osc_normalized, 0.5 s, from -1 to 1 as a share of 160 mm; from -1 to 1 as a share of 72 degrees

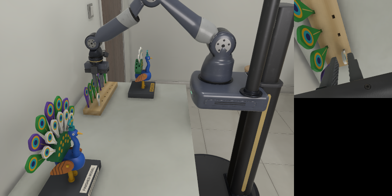R 637 -1 899, -1 -2 -100, -100 3 1, 20. Base. Camera 297 1065 1392, 8 -88 -46, -100 -9 0

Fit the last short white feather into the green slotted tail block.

[0.009, 0.052, -0.062, 0.006, 0.000, -0.001, 0.63, 0.000, 0.000, 0.000]
